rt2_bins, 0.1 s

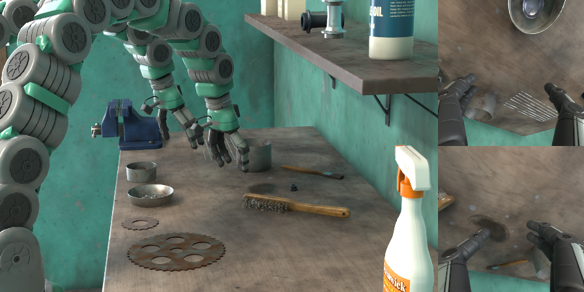R 716 -264 947, 23 -7 -97, 34 94 1, 62, tips 0 -44 145, 12 34 147, -12 34 147. L 762 -75 973, 27 -12 -96, 27 96 -4, 114, tips 0 66 146, 12 -65 146, -12 -65 147. Camera -682 -1196 1423, 79 55 -25, 57 -82 -2

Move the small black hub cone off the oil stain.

0 131 121 127 129 125 124 151 128 129 128 128 128 128 128 128 128 132 122 129 127 125 125 24 128 128 128 128 128 128 128 128 128
